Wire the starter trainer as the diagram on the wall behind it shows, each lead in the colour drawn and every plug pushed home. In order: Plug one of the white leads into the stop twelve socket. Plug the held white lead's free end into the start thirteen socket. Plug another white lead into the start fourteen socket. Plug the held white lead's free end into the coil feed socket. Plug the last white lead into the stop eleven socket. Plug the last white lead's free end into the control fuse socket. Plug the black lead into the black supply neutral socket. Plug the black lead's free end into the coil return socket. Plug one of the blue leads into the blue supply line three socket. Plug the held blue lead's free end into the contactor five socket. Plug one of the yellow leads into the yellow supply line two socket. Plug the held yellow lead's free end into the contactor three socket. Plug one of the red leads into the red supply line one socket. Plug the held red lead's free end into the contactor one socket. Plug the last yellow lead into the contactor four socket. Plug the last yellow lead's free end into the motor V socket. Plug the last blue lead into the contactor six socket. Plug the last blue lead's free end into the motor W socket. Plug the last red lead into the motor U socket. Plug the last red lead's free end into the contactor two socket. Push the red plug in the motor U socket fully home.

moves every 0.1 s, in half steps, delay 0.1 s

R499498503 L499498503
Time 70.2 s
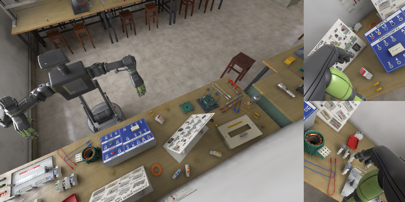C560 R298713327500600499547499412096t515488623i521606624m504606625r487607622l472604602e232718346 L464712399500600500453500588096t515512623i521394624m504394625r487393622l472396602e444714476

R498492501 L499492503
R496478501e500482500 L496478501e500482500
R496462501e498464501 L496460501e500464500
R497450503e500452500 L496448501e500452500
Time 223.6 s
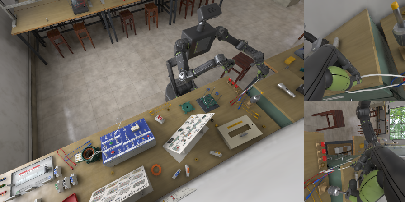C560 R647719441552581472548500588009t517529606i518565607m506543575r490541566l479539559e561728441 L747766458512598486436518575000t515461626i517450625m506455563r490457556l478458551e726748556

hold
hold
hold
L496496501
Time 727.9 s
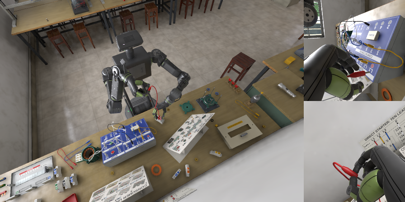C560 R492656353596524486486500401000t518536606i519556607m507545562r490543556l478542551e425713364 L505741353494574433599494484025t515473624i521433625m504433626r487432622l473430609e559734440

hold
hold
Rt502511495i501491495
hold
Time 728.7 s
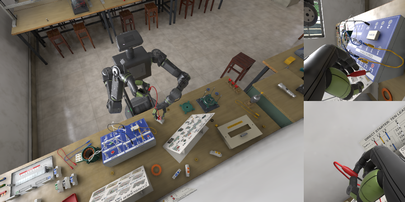C560 R492656353596524486486500401000t519536606i519556607m507545562r490543556l478542551e425713364 L505741353494574432599494484025t515473624i521433625m504433626r487432622l473430609e559734440

hold
L494500500
L487500501
L489500500
hold
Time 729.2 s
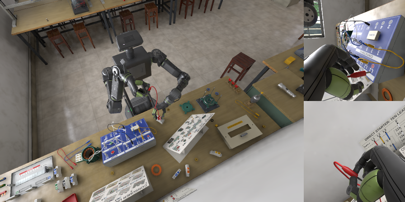C560 R492656353596524486486500401000t519536606i519556607m507545562r490543556l478542551e425713364 L503741353494574433599494484025t515473624i521433625m504433626r487432622l473430609e558734439

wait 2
L498498501
Lt500496500i500504500m500506500r500506500l500505500
L496498501
Lt500496500i500504500m500506499r500506500l500505500
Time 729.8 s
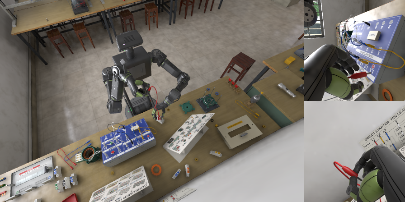C560 R492656353596524486486500401000t519536606i519556607m507545562r490543556l478542551e425713364 L503741352494574433599494484019t515471624i521436625m504437626r487437622l472434609e558734439

L498498501t500496500i500504500m500506499r500506500l500505500
Li500504500m500505500r500506500l500505500
Lt500496500i500504500m500504500r500506500l500505500
Lt500496500i500504500m500504500r500506500l500505500
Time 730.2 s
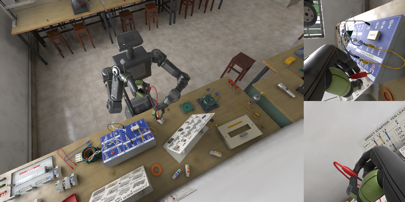C560 R492656353596524486486500401000t519536606i519556607m507545562r490543556l478542551e425713364 L503741352494574433599494484009t515467624i521441625m504444625r487444622l473440609e558734439

Lt500496500i500504500m500505500r500505500l500505500
Lt500501500i501500500l500506500
Lt501496499i500502499m500500499l500504500
Lt502488496i500506498m500500499
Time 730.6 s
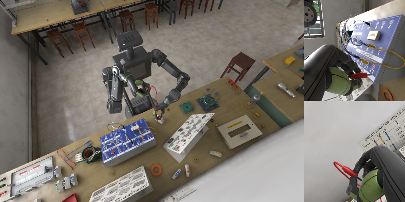C560 R492656353596524486486500401000t519536606i519556607m507545562r490543556l478542551e425713364 L503741352494574433599494484006t515465624i521442625m504448625r487449622l472446609e558734439

Lt502480493i499510496m500502498
Lt502480492i499512495m500503498
Lt503482493m500504499r500501500l500501500
Li499514495m500503499
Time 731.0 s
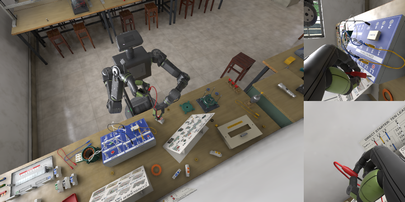C560 R492656353596524486486500401000t519536606i519556607m507545562r490543556l478542551e425713364 L503741352494574433599494484000t513459623i521440626m504449624r487449622l472447609e558734439

hold
hold
hold
hold
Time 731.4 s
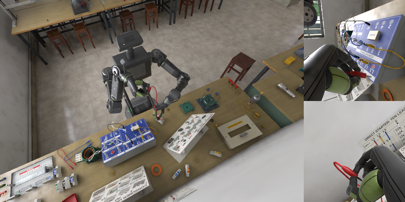C560 R492656353596524486486500401000t519536606i519556607m507545562r490543556l478542551e425713364 L503741352494574433599494484000t514459623i521440626m504449624r487450622l473448609e558734439

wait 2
R467536502499494503500
R434574501498488505500 L496498501
R418590497498486507500 L476500494498500501500
R418590499498484507500 L458500486494502502500
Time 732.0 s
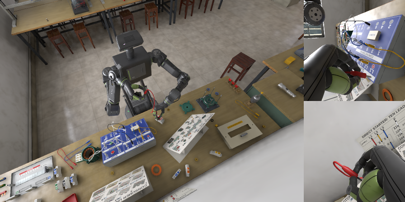C560 R481669353596527492493499400000t519536606i519556607m507545562r490543556l478542551e415726363 L502741351493573432599494484000t514459623i521440626m504449624r487450622l473448609e557734438

R421592500498484507500 L451502482495502504500
R425592500497484508500 L452504482493502505500e478506481
R428594502497484510500 L457508482493502505500e478506483
R430594501499484509500 L459510481494502507500
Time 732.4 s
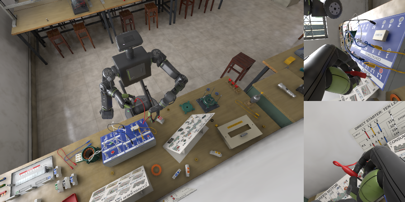C560 R464689353595532503504497400000t519536606i519556607m507545562r490543556l478542551e398748369 L491742347490570429598496483000t514459623i521440626m504449624r487450622l473448609e553735434

R432594500498484507500 L461516481494502507500
R434594501497482508500 L464520477491502505500
R438596500497482510500 L470524477491502505500
R440598499499484509500e463572583 L476530477492502507500
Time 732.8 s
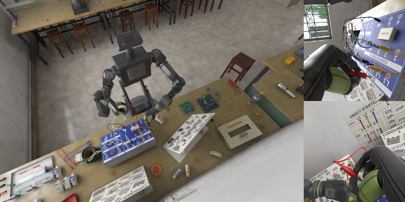C560 R450710353592538514517496402000t519536606i519556607m507545562r490543556l478542551e384766384 L483747341486566426598500481000t514459623i521440626m504449624r487450622l473448609e547739431

R442600499498484507500e474566585 L483536479492502507500
R444600500497484508500e477556581 L490538478491504505500
R446602499497484510500e478542577 L497540480491502505500
R446602499497482510500e482532571 L499538481494502507500
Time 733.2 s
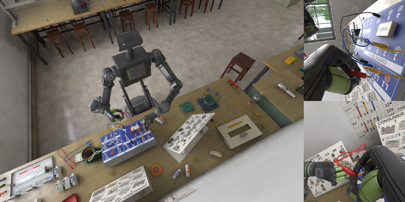C560 R437733353587543524529496404000t519536606i519556607m507545562r490543556l478542551e378779402 L480756336482561423598503479000t514459623i521440626m504449624r487450622l473448609e542746430

R448604498497482510500e485526563 L503532484495502504500
R452606499497482510500 L504528488496500501500
R455606500495482510500t501511494 L504522494
R460598500495484510500 L503516497498500501500
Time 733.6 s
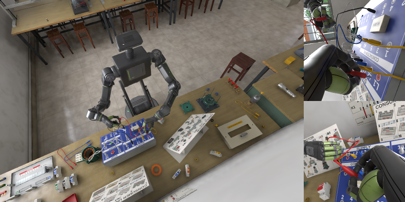C560 R426756353580549535542496409000t519536606i519556607m507545562r490543556l478542551e375783415 L480762332480559422598504478000t514459623i521440626m504449624r487450622l473448609e540749431

R475562501 L504508499
R492520501499496503500
R501500502
hold
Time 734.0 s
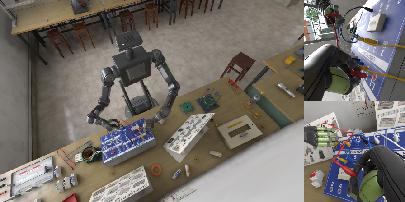C560 R422765353577551538547496412000t518536606i519556607m507545562r490543556l478542551e374784417 L481764332480558421598505478000t514459623i521440626m504449624r487450622l473448609e539750431

hold
hold
R503496501
L501496504
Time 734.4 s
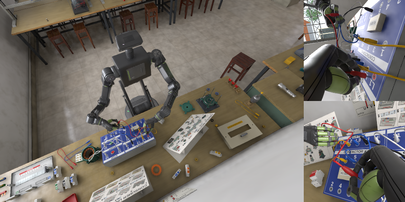C560 R422765353577551538546497411000t518536606i519556607m507545562r490543556l478542551e374784417 L481764332480558421598505478000t514459623i521440626m504449624r487450622l473448609e539750431

hold
hold
L501496502
hold
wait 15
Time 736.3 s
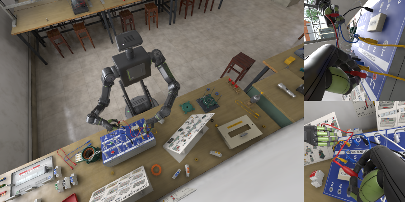C560 R422765353577551538546497411000t518536606i519556607m507545562r490543556l478542551e374784417 L481763332480558421598505478000t514459623i521440626m504449624r487450622l473448609e539750431

hold
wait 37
L500502500505500502500
L499508498508500503500
L499508498506500504500
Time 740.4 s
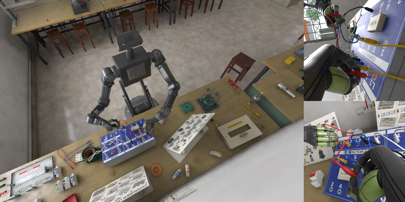C560 R422765353577551538546497411000t518536606i519556607m507545562r490543556l478542551e374784417 L481764332479560423597506478000t514459623i521440626m504449624r487450622l473448609e538750430

L500506500
L503504501
L503502501
hold
